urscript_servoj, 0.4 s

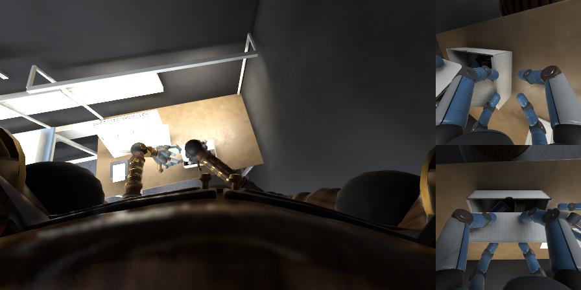R joints -44 -1 -11 96 -10 -84 -3, 406 138 159, 24 5 -97, 52 84 17, 78, tips 0 -49 179, 50 -1 179, 0 49 179, -49 0 179. L joints -38 -21 48 88 50 -77 -55, 399 294 72, 11 -54 -84, -81 43 -39, 65, tips 0 42 179, 42 0 179, -1 -42 178, -42 0 179. Torso joints 712. Base. Head 2 69. Camera 87 4 1131, 36 1 -93, 3 -100 0
servoj([-0.7614, -0.0216, -0.1857, 1.6731, -0.1669, -1.4695, -0.0496]) # right
rq_move(153) # right
set_thumb([0.000, -0.049, 0.179]) # right
set_index([0.050, -0.001, 0.179]) # right
set_middle([0.000, 0.049, 0.179]) # right
set_ring([-0.049, 0.000, 0.179]) # right
servoj([-0.6575, -0.3651, 0.8360, 1.5295, 0.8744, -1.3437, -0.9557]) # left
rq_move(170) # left
set_thumb([0.000, 0.042, 0.179]) # left
set_index([0.042, 0.000, 0.179]) # left
set_middle([-0.001, -0.042, 0.178]) # left
set_ring([-0.042, 0.000, 0.179]) # left
set_torso([0.712])
set_base([0.000, 0.000, 0.0000])
set_head([0.0282, 1.1985])

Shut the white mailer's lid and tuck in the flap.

servoj([-0.7980, -0.1111, -0.2276, 1.6276, -0.3628, -1.2225, 0.0960]) # right
set_index([0.048, 0.000, 0.178]) # right
set_ring([-0.049, -0.001, 0.179]) # right
servoj([-0.6598, -0.3663, 0.8216, 1.5281, 0.8491, -1.3272, -0.9406]) # left
rq_move(168) # left
set_index([0.042, 0.005, 0.180]) # left
set_middle([-0.002, -0.044, 0.179]) # left
set_ring([-0.042, 0.000, 0.178]) # left
set_base([0.000, 0.000, 0.0002])
set_head([0.0256, 1.1979])
